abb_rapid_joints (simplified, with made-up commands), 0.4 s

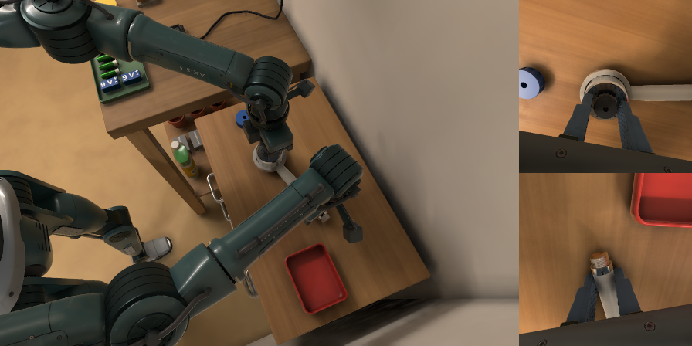R joints 62 8 -45 35 43 -87 -89, 621 -176 16, 0 2 -100, -96 -27 -1, 23. L joints 79 -12 -96 27 -91 79 -139, 579 -28 54, -1 0 -100, 3 -100 0, 33. Torso joints 505. Base. Camera 472 -304 636, 11 37 -92, 92 -38 -5
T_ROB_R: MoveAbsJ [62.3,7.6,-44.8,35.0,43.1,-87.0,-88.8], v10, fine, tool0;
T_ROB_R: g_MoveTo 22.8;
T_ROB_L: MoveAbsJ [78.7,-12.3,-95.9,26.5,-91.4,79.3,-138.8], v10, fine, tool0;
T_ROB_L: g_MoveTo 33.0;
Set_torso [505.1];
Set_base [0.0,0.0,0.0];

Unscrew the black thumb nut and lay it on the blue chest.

T_ROB_R: MoveAbsJ [62.4,7.4,-44.8,34.5,43.2,-86.9,-88.9], v10, fine, tool0;
T_ROB_R: g_MoveTo 1.2;
T_ROB_L: MoveAbsJ [78.7,-12.4,-95.8,26.3,-91.4,79.3,-138.8], v10, fine, tool0;
T_ROB_L: g_MoveTo 0.3;
